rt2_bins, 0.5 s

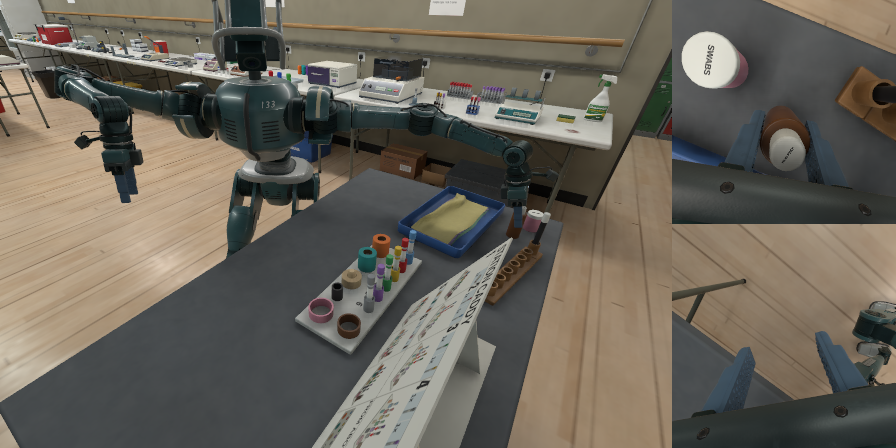R 427 -243 913, 18 0 -98, -92 -35 -17, 60. L 242 842 795, 11 26 -96, 92 -39 -1, 37. Base. Camera 1152 364 1333, -84 -7 -55, -9 100 1

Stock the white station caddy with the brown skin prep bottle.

0 128 128 128 128 128 128 116 128 127 142 128 128 128 174 128 128 128
